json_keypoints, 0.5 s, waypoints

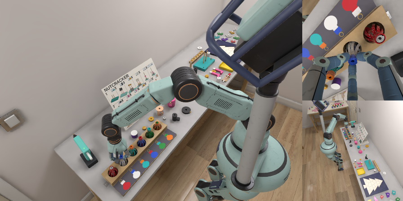R 417 433 100, -1 0 -100, 95 31 -1, 17, tips 0 -15 147, 15 9 147, -15 8 147. Base. Camera -56 686 970, 49 -53 -70, -77 -63 -6
{"arm": {"points": [417.8, 432.7, 220.2, 399.4, 426.9, 100.3, 434.4, 438.4, 100.0], "thumb": [0.0, -15.2, 146.8], "index": [14.5, 8.9, 146.8], "middle": [-15.0, 7.9, 146.8]}, "base": [0.0, 0.0, 0.000]}

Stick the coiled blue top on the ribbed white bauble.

{"arm": {"points": [417.9, 432.5, 217.2, 406.5, 429.1, 97.2, 427.6, 436.0, 97.1], "thumb": [0.0, -12.7, 145.7], "index": [11.3, 7.3, 145.6], "middle": [-12.0, 6.8, 144.7]}}
